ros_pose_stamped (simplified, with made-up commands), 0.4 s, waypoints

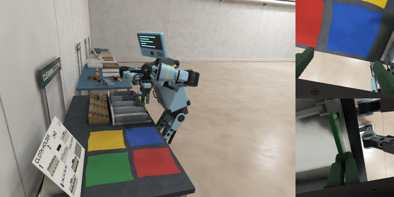R 220 -39 72, 0 0 -100, -100 -1 0, 5. L 329 500 311, 0 0 -100, 0 -100 0, 110. Base. Camera 615 1643 743, -24 -91 -34, -97 24 4
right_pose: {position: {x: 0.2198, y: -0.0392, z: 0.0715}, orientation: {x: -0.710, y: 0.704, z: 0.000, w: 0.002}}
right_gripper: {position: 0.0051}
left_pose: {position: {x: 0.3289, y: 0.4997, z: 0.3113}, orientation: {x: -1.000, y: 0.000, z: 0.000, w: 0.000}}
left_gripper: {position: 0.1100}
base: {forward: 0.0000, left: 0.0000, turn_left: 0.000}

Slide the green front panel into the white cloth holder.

right_pose: {position: {x: 0.2198, y: -0.0393, z: 0.0648}, orientation: {x: -0.710, y: 0.704, z: 0.000, w: 0.003}}
right_gripper: {position: 0.0001}
base: {forward: -0.0002, left: 0.0001, turn_left: 0.000}
